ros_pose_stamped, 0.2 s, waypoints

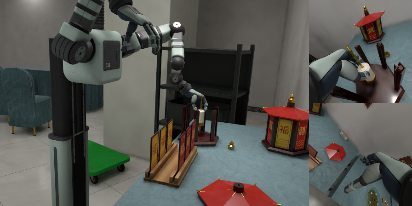R 428 -365 460, 0 0 -100, 100 0 0, 81, tips 13 -10 103, 18 89 104, 3 90 105, -11 90 102. L 487 249 155, 32 -26 -91, -73 -68 -6, 29, tips 13 -19 104, 17 -60 105, 3 -62 105, -10 -55 102. Base. Camera 746 -1071 487, -35 91 -22, 93 36 4
right_pose: {position: {x: 0.4276, y: -0.3653, z: 0.4595}, orientation: {x: -0.707, y: -0.707, z: 0.001, w: 0.001}}
right_gripper: {position: 0.0806}
right_thumb: {thumb_x: 0.0125, thumb_y: -0.0103, thumb_z: 0.1033}
right_index: {index_x: 0.0178, index_y: 0.0890, index_z: 0.1043}
right_middle: {middle_x: 0.0033, middle_y: 0.0896, middle_z: 0.1053}
right_ring: {ring_x: -0.0105, ring_y: 0.0899, ring_z: 0.1022}
left_pose: {position: {x: 0.4872, y: 0.2492, z: 0.1551}, orientation: {x: 0.895, y: -0.394, z: 0.202, w: 0.058}}
left_gripper: {position: 0.0293}
left_thumb: {thumb_x: 0.0125, thumb_y: -0.0192, thumb_z: 0.1040}
left_index: {index_x: 0.0173, index_y: -0.0605, index_z: 0.1052}
left_middle: {middle_x: 0.0029, middle_y: -0.0617, middle_z: 0.1052}
left_ring: {ring_x: -0.0104, ring_y: -0.0549, ring_z: 0.1022}
base: {forward: 0.0000, left: 0.0000, turn_left: 0.000}

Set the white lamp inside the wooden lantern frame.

right_pose: {position: {x: 0.4274, y: -0.3647, z: 0.4596}, orientation: {x: -0.707, y: -0.707, z: 0.000, w: 0.000}}
left_pose: {position: {x: 0.4863, y: 0.2488, z: 0.1016}, orientation: {x: 0.893, y: -0.398, z: 0.203, w: 0.060}}
left_gripper: {position: 0.0147}
left_thumb: {thumb_x: 0.0144, thumb_y: -0.0389, thumb_z: 0.0980}
left_index: {index_x: 0.0170, index_y: -0.0480, index_z: 0.1022}
left_middle: {middle_x: 0.0033, middle_y: -0.0544, middle_z: 0.1030}
left_ring: {ring_x: -0.0104, ring_y: -0.0561, ring_z: 0.1022}
base: {forward: -0.0008, left: 0.0004, turn_left: 0.000}
